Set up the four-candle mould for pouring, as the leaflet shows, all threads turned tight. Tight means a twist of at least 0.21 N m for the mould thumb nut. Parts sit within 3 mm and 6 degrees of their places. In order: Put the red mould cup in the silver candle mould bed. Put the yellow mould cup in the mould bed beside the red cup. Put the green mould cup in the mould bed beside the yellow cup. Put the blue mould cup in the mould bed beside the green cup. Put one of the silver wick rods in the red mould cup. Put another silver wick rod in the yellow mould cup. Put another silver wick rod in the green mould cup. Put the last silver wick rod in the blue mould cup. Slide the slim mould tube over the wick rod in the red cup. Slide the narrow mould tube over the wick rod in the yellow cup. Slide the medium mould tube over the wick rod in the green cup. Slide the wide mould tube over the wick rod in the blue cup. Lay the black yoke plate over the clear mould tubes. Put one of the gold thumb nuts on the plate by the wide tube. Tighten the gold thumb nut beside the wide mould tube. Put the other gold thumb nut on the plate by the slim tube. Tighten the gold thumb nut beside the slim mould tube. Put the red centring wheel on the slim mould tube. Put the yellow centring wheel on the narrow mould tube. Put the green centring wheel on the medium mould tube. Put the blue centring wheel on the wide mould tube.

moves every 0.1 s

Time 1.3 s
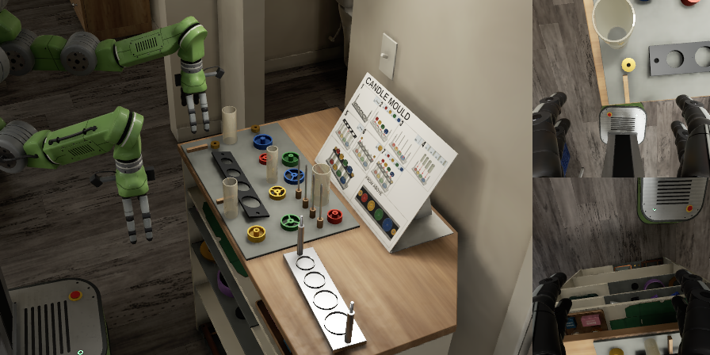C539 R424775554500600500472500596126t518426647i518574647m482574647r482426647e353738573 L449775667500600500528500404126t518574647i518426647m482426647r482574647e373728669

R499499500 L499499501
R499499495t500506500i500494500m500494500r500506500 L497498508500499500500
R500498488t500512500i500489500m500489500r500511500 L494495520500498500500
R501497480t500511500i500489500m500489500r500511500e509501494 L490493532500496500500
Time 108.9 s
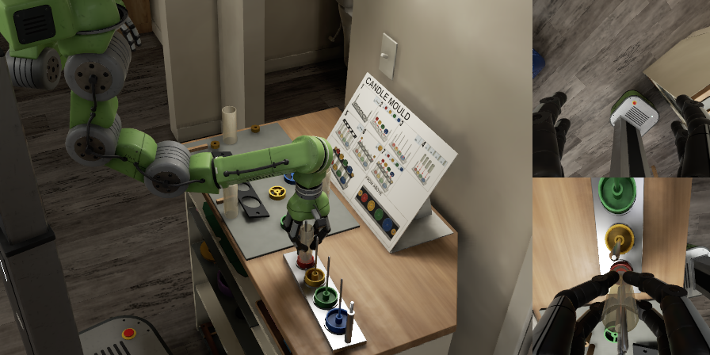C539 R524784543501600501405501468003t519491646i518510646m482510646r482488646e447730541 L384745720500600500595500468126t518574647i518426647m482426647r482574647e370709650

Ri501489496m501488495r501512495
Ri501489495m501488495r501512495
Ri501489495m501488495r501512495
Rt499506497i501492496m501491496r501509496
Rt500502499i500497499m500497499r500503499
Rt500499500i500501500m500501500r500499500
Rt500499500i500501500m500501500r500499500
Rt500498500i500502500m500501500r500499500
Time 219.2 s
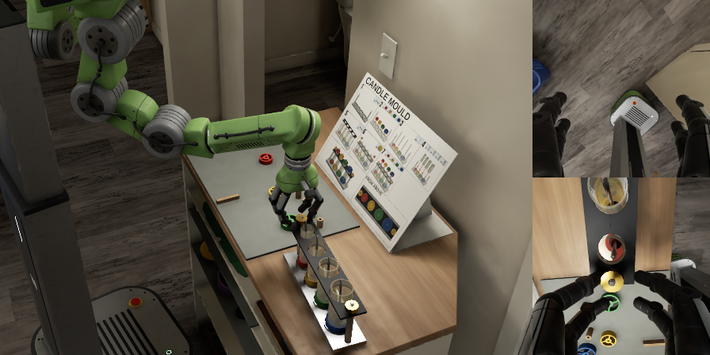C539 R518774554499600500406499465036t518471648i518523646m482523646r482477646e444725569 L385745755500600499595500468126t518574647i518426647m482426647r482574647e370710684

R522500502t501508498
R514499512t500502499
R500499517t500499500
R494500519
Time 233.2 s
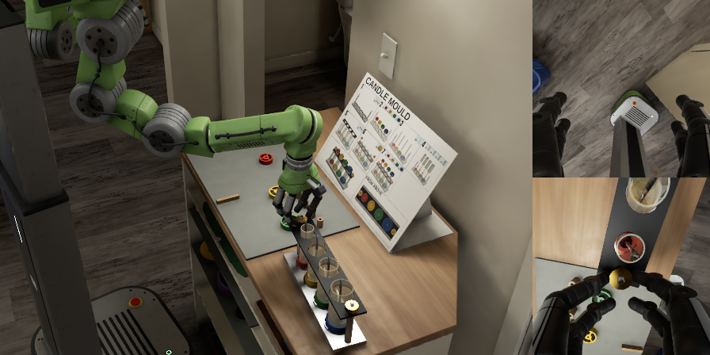C539 R519775556500600499419499441023t518481646i518519646m482514645r482487645e444724570 L385745755500600500595500468126t518574647i518426647m482426647r482574647e370710685

Rt500524487i500464479m500469482r500531481
Rt500527486i500462477m500472482r500527482
Rt500529485i500460477m500475485r500525485
R499499499r500524486
hold
R499499499500501500500
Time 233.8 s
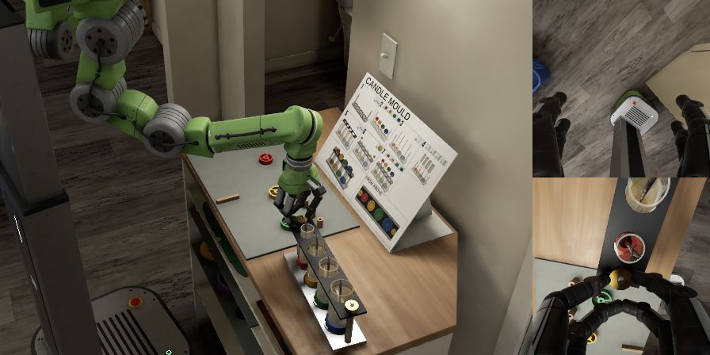C539 R519775556500600500419499441020t518482645i518518645m482506641r482496641e444725570 L385745755500600500595500468126t518574647i518426647m482426647r482574647e370710685

R500499500500506500500
R500499500500512500500
R501499500500514500500
R501500501500515500500
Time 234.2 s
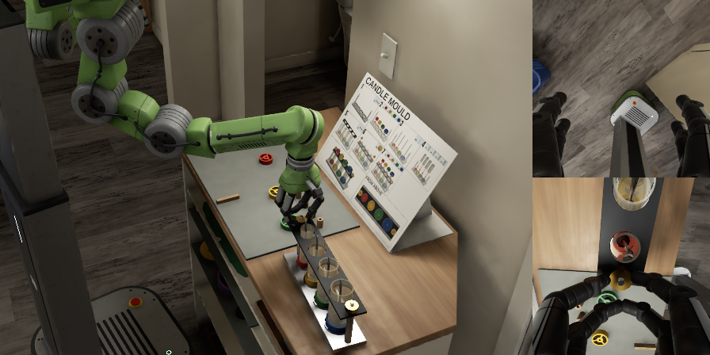C539 R519775556499600500411499455020t517482645i518518645m482506641r482496641e445725570 L385745755500600500595500468126t518574647i518426647m482426647r482574647e370710685

R501499501500515500500
R501499500500515500500
R501500500500515500500
R501499500500515499500
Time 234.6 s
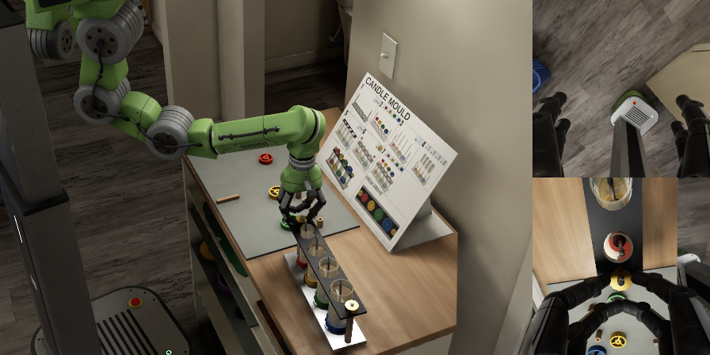C539 R520775556499600500403499475020t517482645i518518645m482506641r482496641e446726570 L385745755500600500595500468126t518574647i518426647m482426647r482574647e370710685

R501499500500515499500
R501499500500515500500
R501499500500510500500
hold
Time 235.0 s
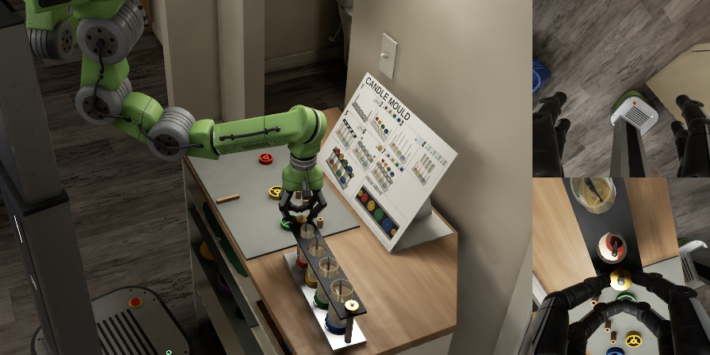C539 R521775556500600500400500490020t517482645i518518645m482506641r482496641e446727570 L385745755500600500595500468126t518574647i518426647m482426647r482574647e370710685

hold
Rt501522490i499468484m500481489r500519489
Rt501508497i500488496m500493497r500507497
Rt500499500i500500501m500501500r500499500
Rt500499500i500501500
Rt500499500i500501500m500501500r500499500
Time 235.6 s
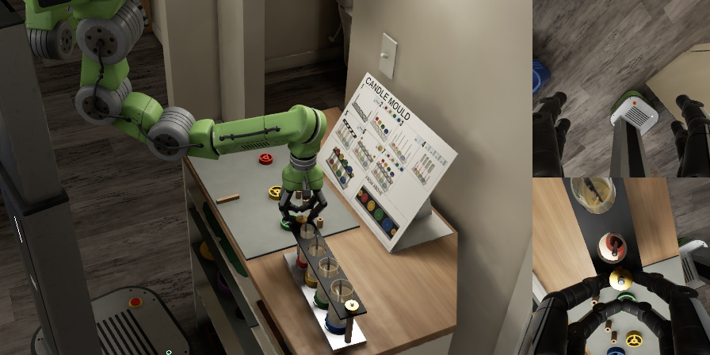C539 R521775557500600500400500491025t517480646i518521646m482508642r482494641e446727570 L385745755500600500595500468126t518574647i518426647m482426647r482574647e370710685

Rt500498500i500501499m500501500r500498500
Rt500496500i500503499m500507501r500493501
Rt501495500i500505500m500512503r500487503
Rt501497501m500513504r500487504
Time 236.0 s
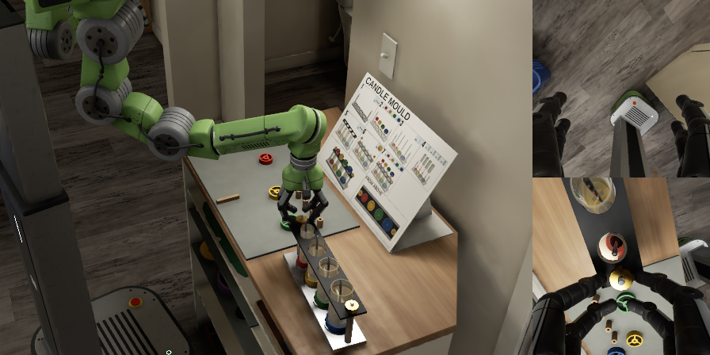C539 R521775557500600500400500491034t517475646i518525646m482516644r482485643e446727570 L385745755500600500595500468126t518574647i518426647m482426647r482574647e370710685

Rt501500501i500501501m500510503r500489504
Rt501500500
Rt501500500m500503501r500496501
hold
hold
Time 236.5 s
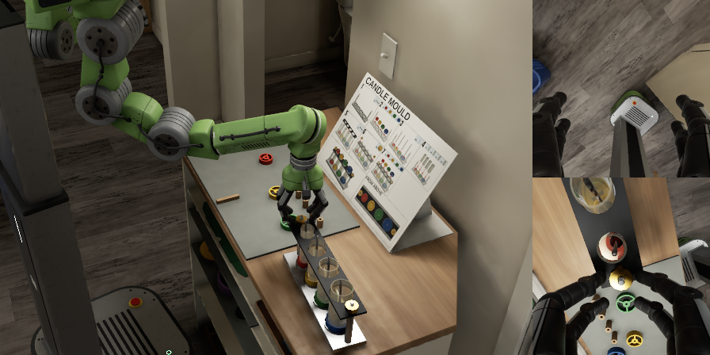C539 R521775557500600500400500491034t518475646i518525647m482524647r482476646e446727570 L385745755500600500595500468126t518574647i518426647m482426647r482574647e370710685

R496500499500486500500m500501500
R494499499500472500500
R494499498500466500500
R494499497500465500500
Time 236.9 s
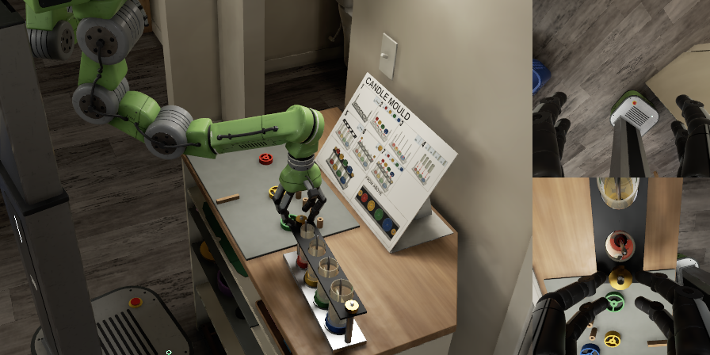C539 R519775556500600500408500460034t519475647i518525647m482525647r482475647e445726570 L385745755500600500595500468126t518574647i518426647m482426647r482574647e370710685

R494499496500466500500
R495499496500468500500
R497500498500480500500
hold
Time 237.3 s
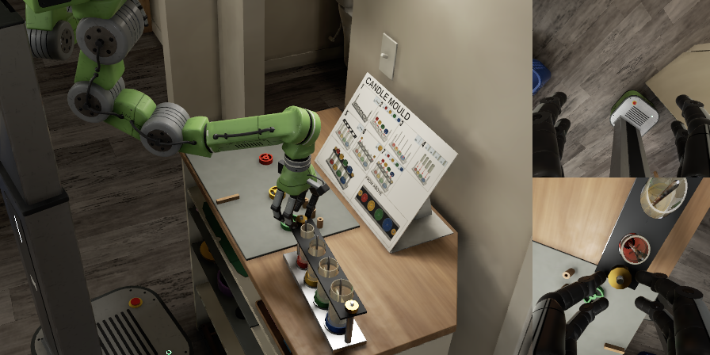C539 R518775555500600500433500426034t519475647i518525647m482525647r482475647e443724570 L385745755500600500595500468126t518574647i518426647m482426647r482574647e370710685

R499499499500499500500
hold
hold
R500500499t500503500i500497500m500497500r500503500
R500500499501500500500t500508500i500491500m500492500r500508500
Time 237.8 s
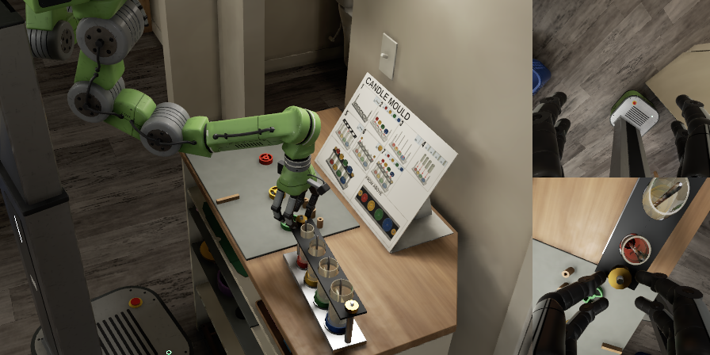C539 R518775555500600500434500425033t519476647i518524647m482524647r482476647e443724570 L385745755500600500595500468126t518574647i518426647m482426647r482574647e370710685

Rt500504500i500497500m500497500r500502500
Rt500508497i500488496m500488496r500512496
Rt500518492i500474488m500474488r500526488
Rt500528486i500461478m500463479r500537479
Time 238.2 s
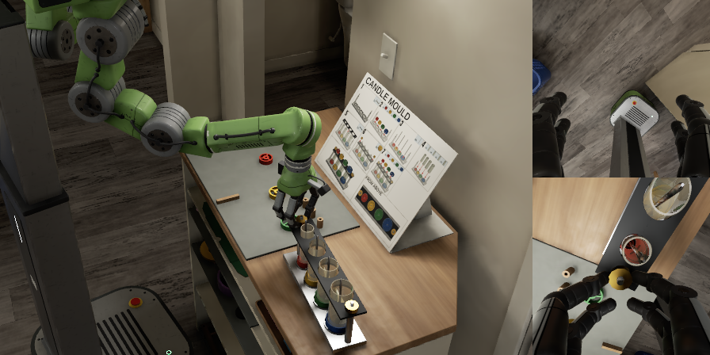C539 R518775555500600500434500425022t519481646i518518646m482509642r482491642e443724570 L385745755500600500595500468126t518574647i518426647m482426647r482574647e370710685

Rt500528486i500461477m500473483
R500499500t500530485i500460476m500475485r500525485
hold
R499499500500501500500
R500499500500505500500
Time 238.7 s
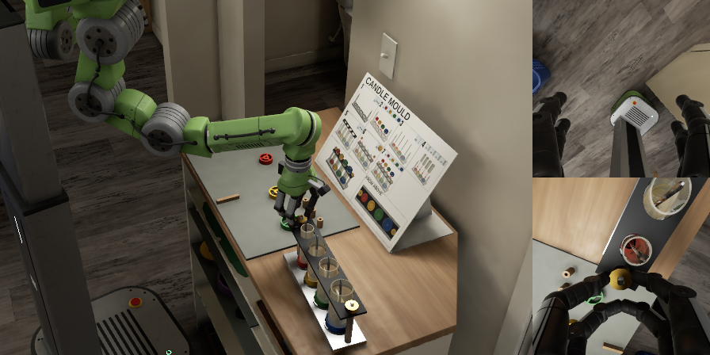C539 R518775555499600501433500426020t519482646i518518646m482505641r482495641e443724570 L385745755500600500595500468126t518574647i518426647m482426647r482574647e370710685

R500499500500509500500
R500499500500511499500
R501500501500511500500
R501499501500511500500
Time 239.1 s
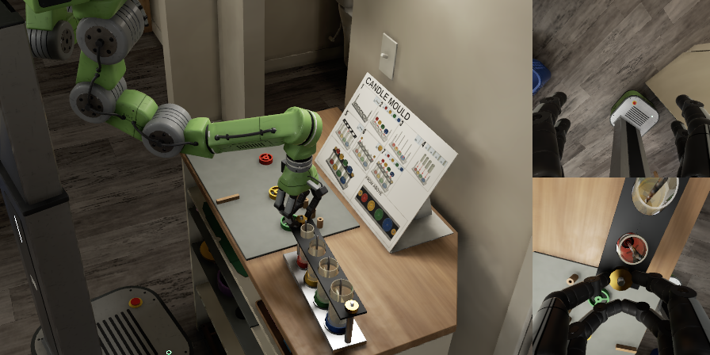C539 R518775556500600500422500437020t518482646i518518646m482505641r482495641e444725570 L385745755500600500595500468126t518574647i518426647m482426647r482574647e370710685

R500499501500511500500
hold
R500499500500503500500
hold
hold
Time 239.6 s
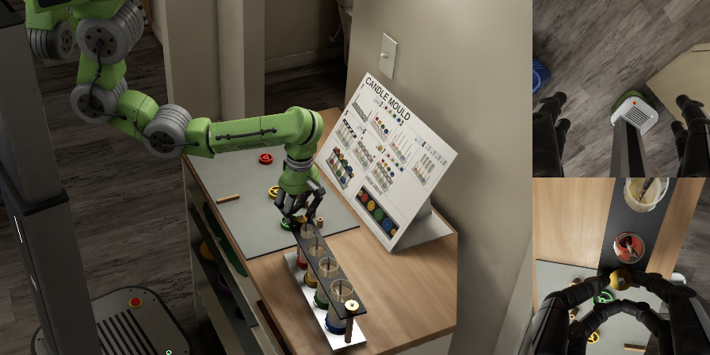C539 R519775556500600500418500443021t517482646i518519646m482505641r482495641e444725570 L385745755500600500595500468126t518574647i518426647m482426647r482574647e370710685

Rt501515494i500477491m500487493r500514493
Rt500501500i500499500m500499500r500501500
Rt500499500i500501500m500501500r500499500
Rt500499500m500501500r500499500
Rt500498499i500500499m500501499r500499499
Rt500498500i500501500m500502500r500498500
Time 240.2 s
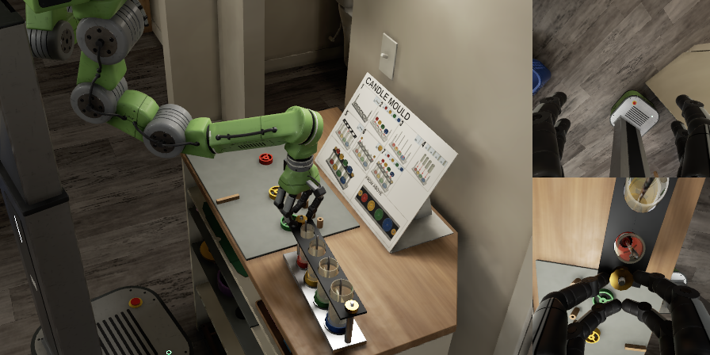C539 R519775556500600500418500443027t517479646i518522646m482508642r482493642e444725570 L385745755500600500595500468126t518574647i518426647m482426647r482574647e370710685

Rt501495500i500504500m500511502r500489502
Ri500505500m500513504r500486504
Rt501498501i500503500m500512504r500487504
R499500499m500508502
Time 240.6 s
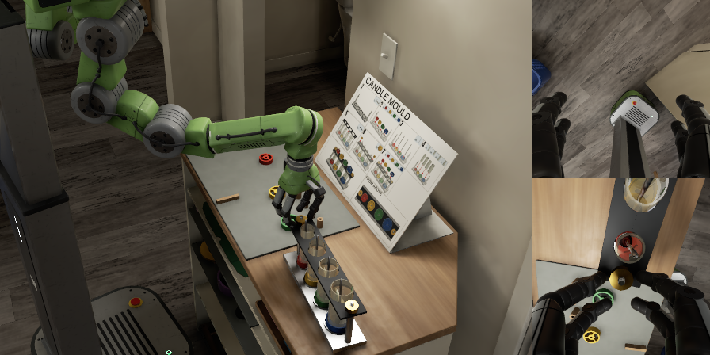C539 R519775556500600500418500443035t518475646i518526646m482521646r482479646e444725570 L385745755500600500595500468126t518574647i518426647m482426647r482574647e370710685

Ri500499500m500505501r500496501
Rr500497501
hold
hold
R497499499500488500500t500506500i500495500m500495501r500506500
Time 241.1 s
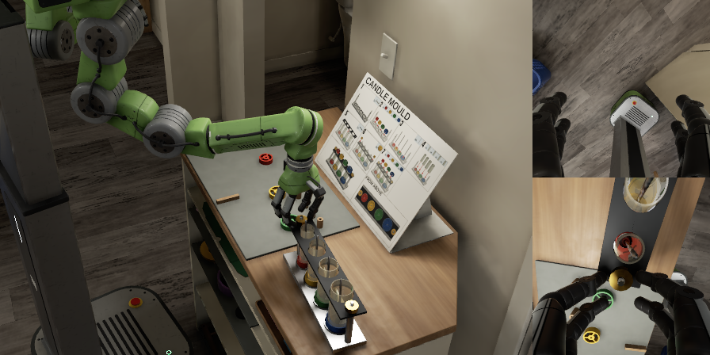C539 R519775556500600500418500443033t518475647i518525646m482524646r482475647e444725570 L385745755500600500595500468126t518574647i518426647m482426647r482574647e370710685

R495498498499477499500t500511500i500490501m500490501r500511500
R496498498499481499500t500504499i500495499m500495499r500506499
Rt500513494i500481492m500482492r500519492
R499500499t500524488i500467482m500470483r500530483
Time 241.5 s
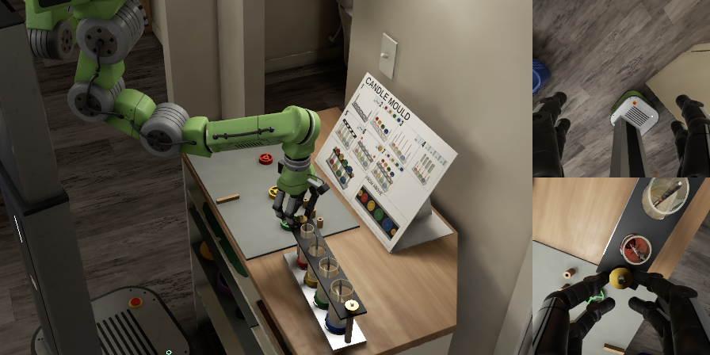C539 R518775555500600499433500426023t518481647i518519646m482514645r482487645e443724570 L385745755500600500595500468126t518574647i518426647m482426647r482574647e370710685

Rt500529484i500461477m500468480r500533479
R499499499t500528485m500476486r500524485
R499499499500500500500t500530485i500460477m500475485r500525485
hold
R499499499500501500500
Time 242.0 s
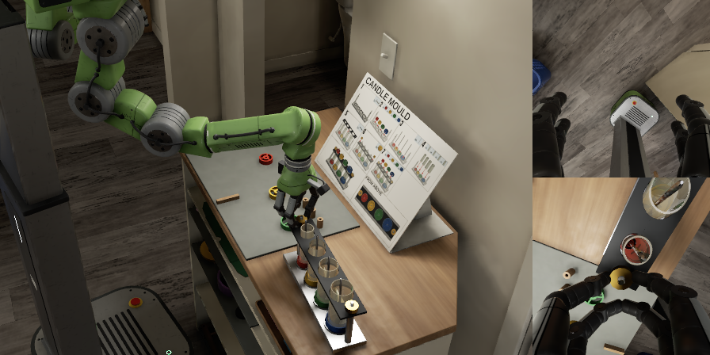C539 R518775555500600500432500426020t519482646i518519646m482505641r482496641e443724570 L385745755500600500595500468126t518574647i518426647m482426647r482574647e370710685

R499499499500505500500
R500499500500509500500
R500499500500511500500
R500499500500511500500
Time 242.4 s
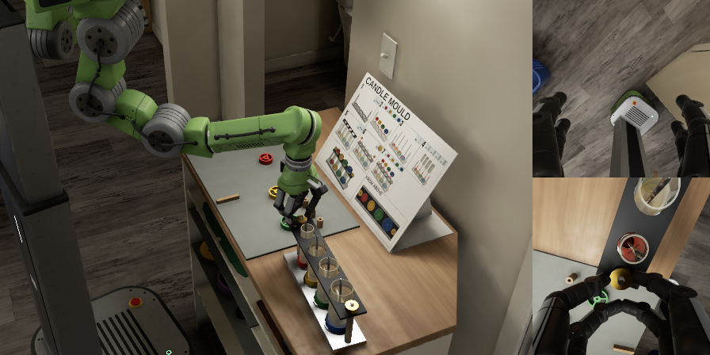C539 R518775556500600500424500435020t518482646i518518646m482505641r482496641e443725570 L385745755500600500595500468126t518574647i518426647m482426647r482574647e370710685

R500499500500511500500
R500499500500511500500
hold
R499499499500503500500
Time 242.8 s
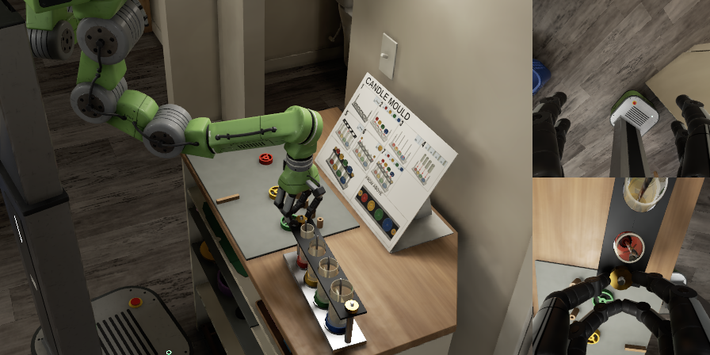C539 R519775556500600500417500444020t517482646i518519646m482505641r482496641e444725570 L385745755500600500595500468126t518574647i518426647m482426647r482574647e370710685

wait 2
Rt501516494i500478491m500486493r500514493
Rt501500500i500499500m500499500r500501500
Rt500499500i500501500m500501500r500499500
Rt500499500i500501500m500501500r500499500
Rt500499499i500502499m500501499r500499499
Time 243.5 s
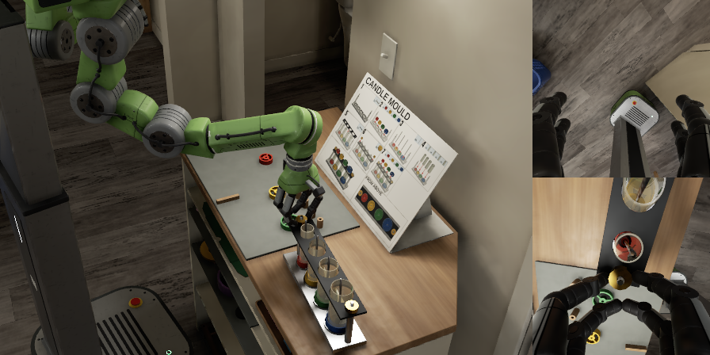C539 R519775556500600500417500444026t517479647i518521646m482508642r482493642e444725570 L385745755500600500595500468126t518574647i518426647m482426647r482574647e370710685

Rt500499500i500502500m500502500r500498500
Rt501495499i500505500m500510502r500488502
Rt501494500m500513504r500486504
Rt501497500i500502500m500512503r500487503
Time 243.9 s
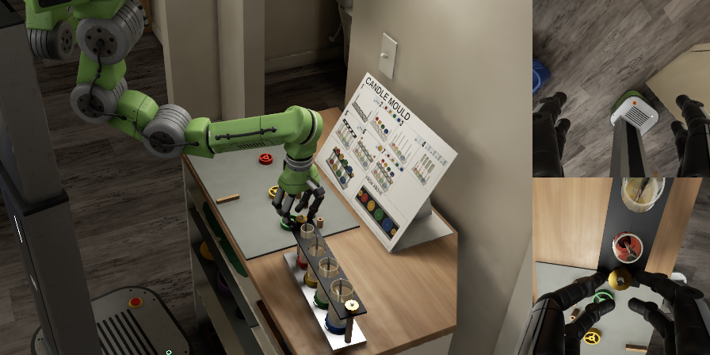C539 R519775556500600500417500445035t518474646i518525646m482518645r482482645e444725570 L385745755500600500595500468126t518574647i518426647m482426647r482574647e370710685

Rt501501500m500508502r500492502
Rm500505501r500495501
Rt500501500m500503501r500497501
Ri500500501
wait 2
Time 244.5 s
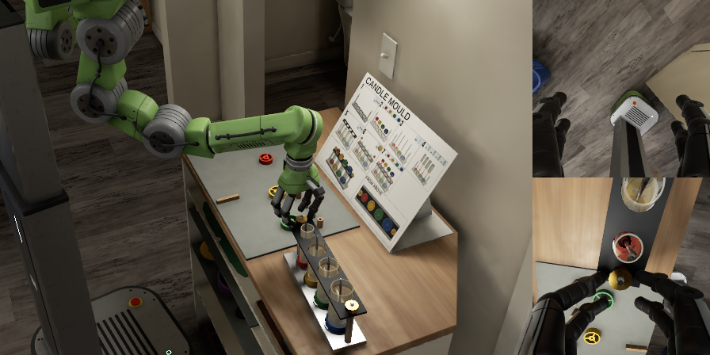C539 R519775556500600500417500445034t518475646i518525647m482524646r482476646e444725570 L385745755500600500595500468126t518574647i518426647m482426647r482574647e370710685

R498487504500501499500t500499500i500501500m500502500r500498500
R496476511500503499500
R493480525500504500500
R490492538501504501500
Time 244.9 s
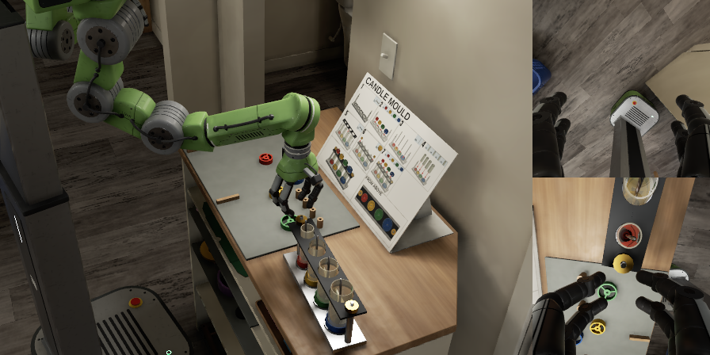C539 R517768561501600500415500447036t518474646i518526647m482526646r482474646e442723571 L385744755500600500595500468126t518574647i518426647m482426647r482574647e370710685

R489502548501504501500
R489508553500504500500
R489513557500504500500
R489515559501504500500
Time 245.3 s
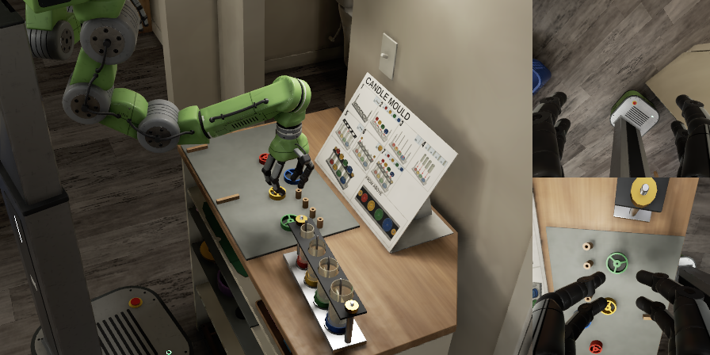C539 R513771583500600499412500452036t518474646i518526647m482526646r482474646e438726576 L385745755500600500595500468126t518574647i518426647m482426647r482574647e370710685

R489516560501504500500
R488517561501504500500
R487518561502505500500
R487518561502505500500
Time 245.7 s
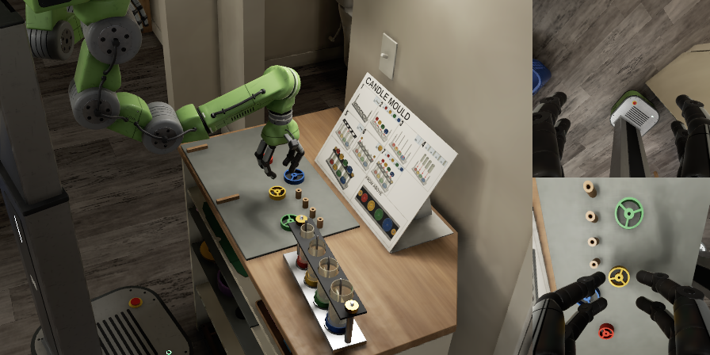C539 R508778609500600499409500458036t518474646i518526647m482526646r482474646e438731582 L385745755500600500595500468126t518574647i518426647m482426647r482574647e370710685

R488517560501504500500
R488517560501504500500
R488517557502504500500
R489516554502504500500
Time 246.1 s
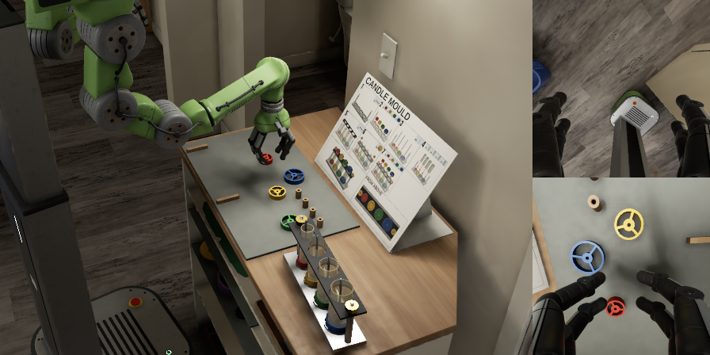C539 R503786634500600499407500464036t518474646i518526647m482526646r482474646e441734590 L385745755500600500595500468126t518574647i518426647m482426647r482574647e370710684

R490514547501504500500
R491511539501503499500
R495506522
R498502507
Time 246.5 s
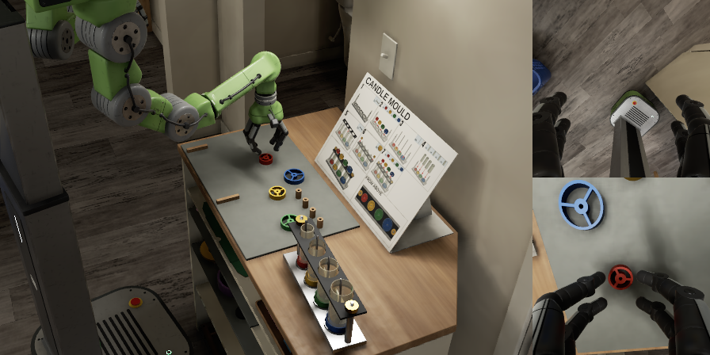C539 R500791651500600499405500468036t518474646i518526647m482526646r482474646e443734598 L385745755500600500595500468126t518574647i518426647m482426647r482574647e370710684

hold
R500499498
hold
hold
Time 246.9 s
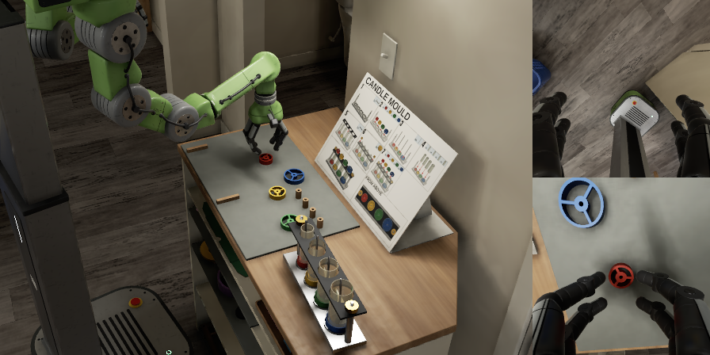C539 R500791651501600500405501468036t518474646i518526647m482526646r482474646e443734598 L385745755500600500595500468126t518574647i518426647m482426647r482574647e370710684

R501499499
hold
hold
R500500498
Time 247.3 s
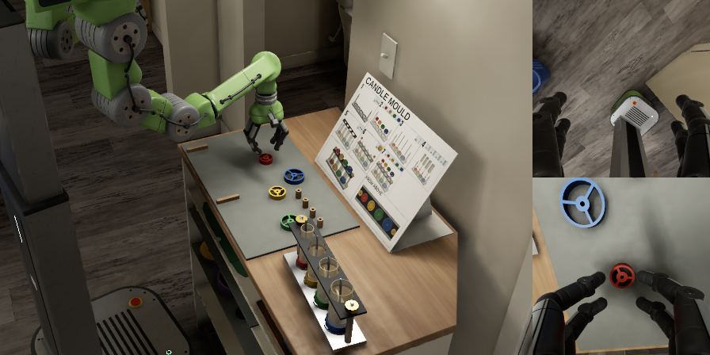C539 R500791651501600500405501468036t518474646i518526647m482526646r482474646e443734598 L385745755500600500595500468126t518574647i518426647m482426647r482574647e370710684

hold
hold
R500511498e501508500
R499522497501501501500
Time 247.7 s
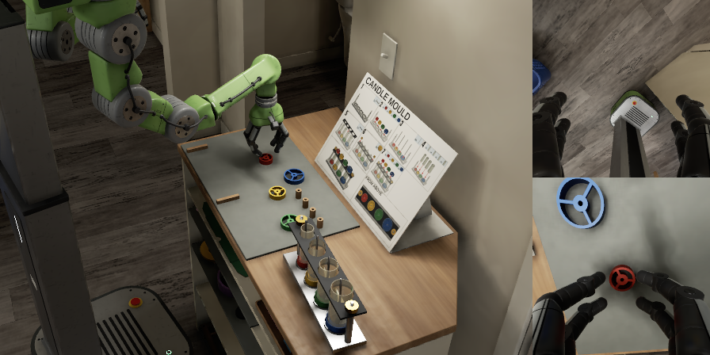C539 R500794650500600500405500468036t518474646i518526647m482526646r482474646e443735598 L385745755500600500595500468126t518574647i518426647m482426647r482574647e370710684

R499524497
R500518498
R499511498
hold
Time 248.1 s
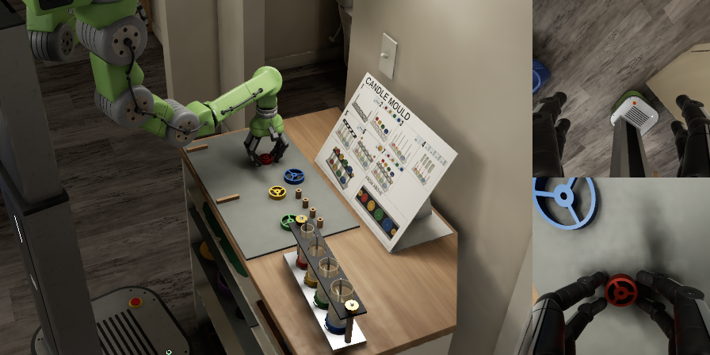C539 R500801650499600500405500469036t518474646i518526647m482526646r482474646e443738597 L385745755500600500595500468126t518574647i518426647m482426647r482574647e370710684

R500499499
hold
Rt500502500i500497499m500498500r500502500
Rt500507500i500491499m500492500r500508500
Rt500511500i500488500m500489500r500512500
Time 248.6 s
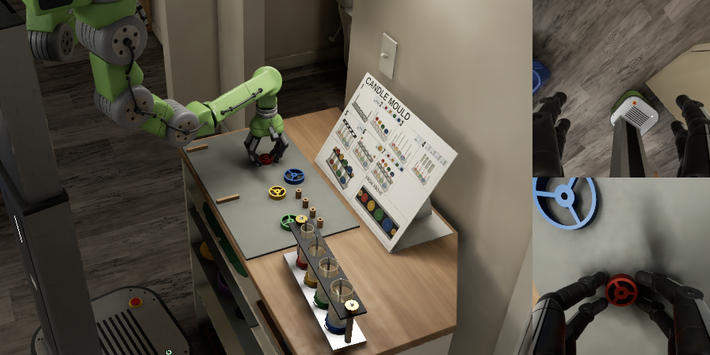C539 R500801650500600501405500468030t518477646i518523646m482524646r482476646e443738597 L385745755500600500595500468126t518574647i518426647m482426647r482574647e370710684

Rt500510500i500490500m500489500r500511500
Rt500501500i500497499m500496499r500504499
Rt500504498i500491496m500491496r500508496
R499498498t500507496i500487494m500486494r500513494
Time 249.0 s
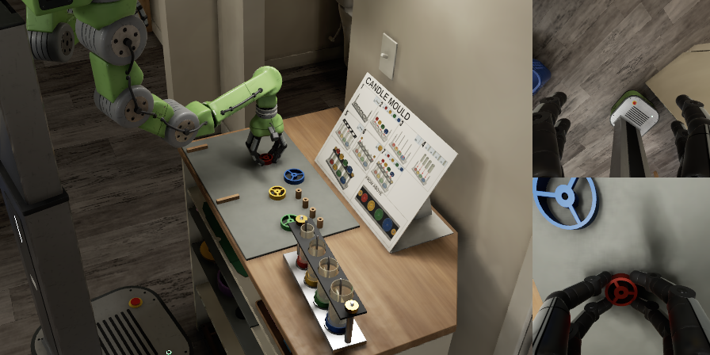C539 R500801650500600501405500468020t518482647i518518646m482518646r482481647e443738597 L385745755500600500595500468126t518574647i518426647m482426647r482574647e370710684

R500485497t500508496i500488495m500488495
R501470494i500489496
R503465483
R505467471
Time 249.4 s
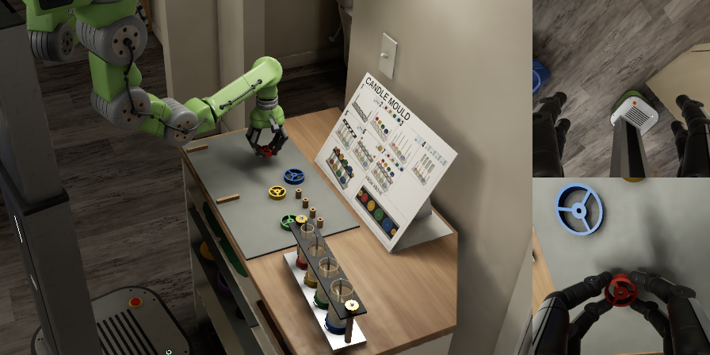C539 R501791647500600501405501468018t519483645i518517646m482517646r482482646e443736596 L385745755500600500595500468126t518574647i518426647m482426647r482574647e370710684

R508472458
R511477450499499501500
R512482444
R513485441
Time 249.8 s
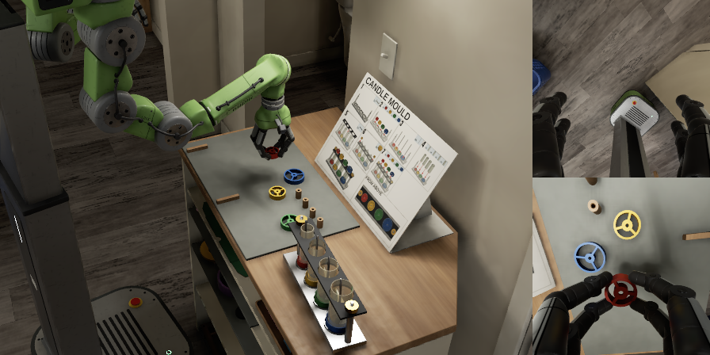C539 R505781628500600501405500468018t519483645i518517646m482517646r482482646e440734588 L385745755500600500595500468126t518574647i518426647m482426647r482574647e370710685

R513486440499500500500
R513486439
R512486439
R512486439
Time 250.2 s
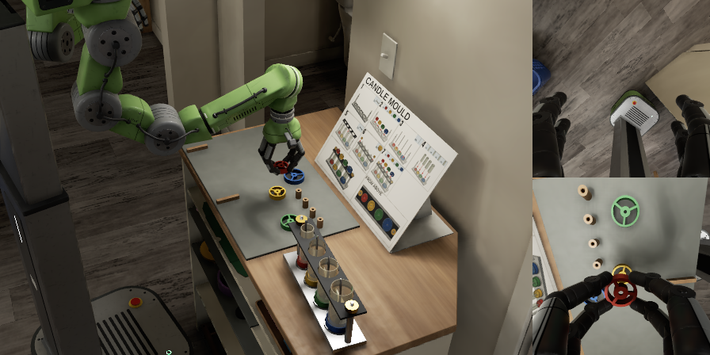C539 R510775603500600501405500468018t519483645i518517646m482517646r482482646e439731581 L385745755500600500595500468126t518574647i518426647m482426647r482574647e370710685

R512486440
R513486439
R513485439
R513485439
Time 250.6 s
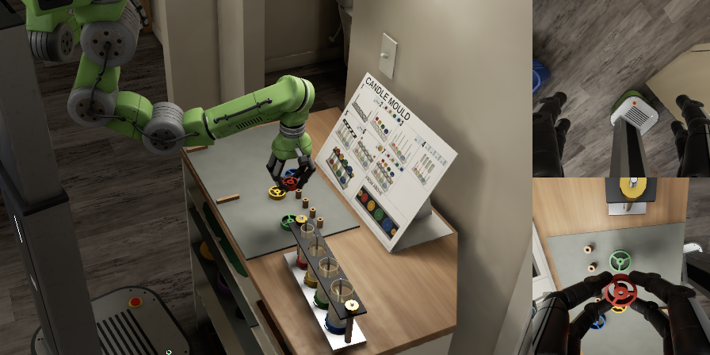C539 R516769578500600501405500468018t519483645i518517646m482517646r482482646e442727575 L385745755500600500595500468126t518574647i518426647m482426647r482574647e370710685

R512485441
R511486443
R510488450
R508490458
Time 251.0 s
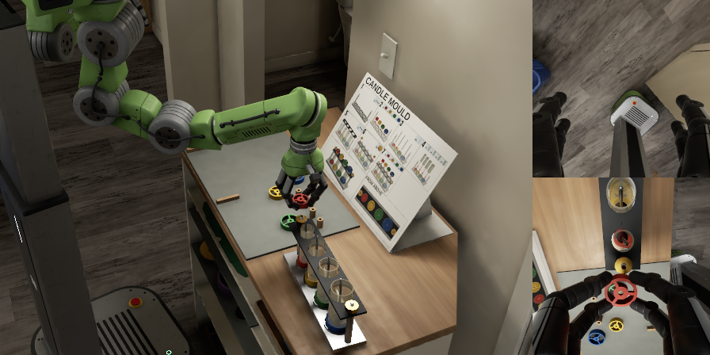C539 R521764555500600501405500468018t519483645i518517646m482517646r482482646e448721569 L385745755500600500595500468126t518574647i518426647m482426647r482574647e370710685

R504494475
R501497491
hold
R499499500499500499500
